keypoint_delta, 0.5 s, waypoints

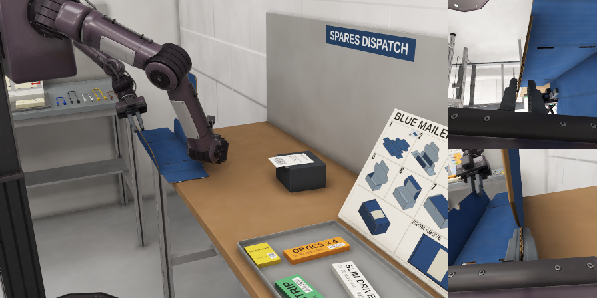R -111 544 1559, -34 23 91, 94 6 34, 3. L -330 529 1724, 34 62 -70, 93 -14 34, 16. Base. Camera 1447, -1 34 94, 100 3 0

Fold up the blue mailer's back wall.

R500500500503501500495500497 L502465478468577606477575609 B500500500
